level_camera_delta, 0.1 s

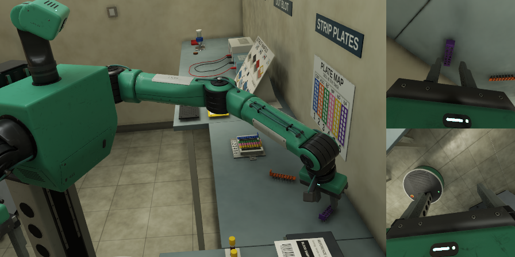R -372 445 395, 0 100 0, -42 0 -91, 110. L 313 643 769, 24 94 25, -70 -1 72, 38. Base. Camera 694, -4 45 89, 100 9 0

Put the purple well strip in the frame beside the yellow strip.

R500500500500500500500 L502506500500499500500 B500500500
